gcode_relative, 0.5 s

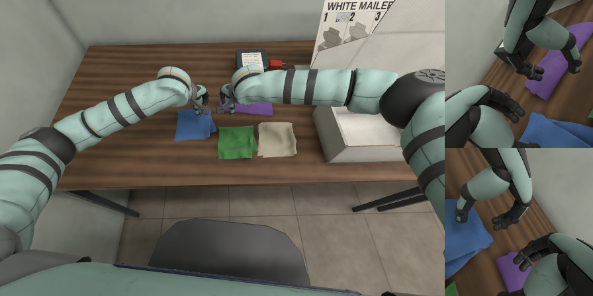R 549 37 71, 0 1 -100, 89 45 1, 40, tips 13 13 104, 18 66 105, 3 65 105. L 538 124 69, 0 0 -100, -97 23 0, 40, tips 12 -13 104, 18 -66 105, 4 -66 105. Base. Head 6 54. Camera 132 8 565, 47 6 -88, 10 -100 -1

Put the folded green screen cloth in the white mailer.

T1 G91 G1 X-21.0 Y-59.9 Z-10.9 A0.2 B-0.3 C0.5 S40.4
T2 G91 G1 X-21.8 Y-59.3 Z-10.7 A0.0 B0.0 C0.0 S40.4
